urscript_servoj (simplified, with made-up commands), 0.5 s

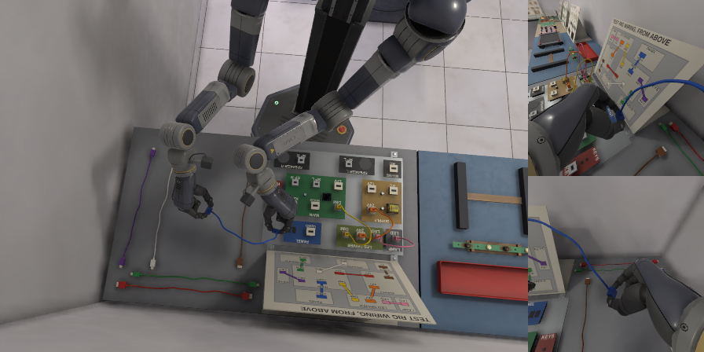R joints 0 36 5 78 24 -74 12, 631 -122 181, 4 53 -85, 100 -8 0, 8, tips 16 31 124, 15 62 126, 7 45 65, -10 42 58, -22 42 53. L joints -37 44 7 61 -55 -100 128, 600 79 172, 57 8 -82, 13 -99 0, 8, tips 15 -31 124, 15 -63 126, 7 -44 65, -10 -43 58, -22 -41 53. Torso joints 649. Base. Camera 712 83 1206, -22 -9 -97, -41 91 1
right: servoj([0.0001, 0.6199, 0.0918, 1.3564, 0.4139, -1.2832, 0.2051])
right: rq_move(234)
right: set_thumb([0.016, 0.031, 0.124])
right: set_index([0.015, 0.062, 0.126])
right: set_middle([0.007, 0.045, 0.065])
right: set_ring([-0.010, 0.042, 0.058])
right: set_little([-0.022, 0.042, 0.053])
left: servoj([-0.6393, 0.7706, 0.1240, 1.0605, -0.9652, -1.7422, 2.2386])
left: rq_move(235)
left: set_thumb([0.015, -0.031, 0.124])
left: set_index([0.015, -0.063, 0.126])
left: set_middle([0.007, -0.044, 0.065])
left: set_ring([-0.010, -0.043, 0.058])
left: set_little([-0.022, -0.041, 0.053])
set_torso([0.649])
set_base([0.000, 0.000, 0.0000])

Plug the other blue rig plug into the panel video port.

right: servoj([0.0003, 0.6204, 0.0921, 1.3546, 0.4145, -1.2818, 0.2045])
right: rq_move(255)
right: set_thumb([0.017, 0.038, 0.122])
right: set_index([0.016, 0.055, 0.124])
right: set_little([-0.021, 0.042, 0.053])
left: servoj([-0.6390, 0.7721, 0.1238, 1.0571, -0.9657, -1.7415, 2.2399])
left: rq_move(255)
left: set_thumb([0.016, -0.038, 0.123])
left: set_index([0.016, -0.055, 0.124])
left: set_little([-0.021, -0.040, 0.053])
set_base([-0.024, -0.016, 0.1917])
